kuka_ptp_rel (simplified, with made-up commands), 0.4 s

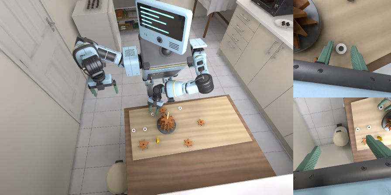R joints 28 126 28 101 131 -102 25, 392 -407 1152, 0 0 -100, 0 100 0, 110. L joints 131 -8 -113 113 -125 65 99, 375 -139 799, 41 -30 -86, -59 -81 0, 42. Torso joints 341. Base. Camera 899 -219 1769, -57 4 -82, 14 99 -5

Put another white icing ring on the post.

R: PTP_REL {A1 -0.05, A2 0.00, A3 0.00, A4 -0.05, A5 -0.02, A6 0.01, A7 -0.04}
L: PTP_REL {A1 -1.60, A2 -0.43, A3 -1.26, A4 -0.93, A5 -1.72, A6 -0.31, A7 0.38}
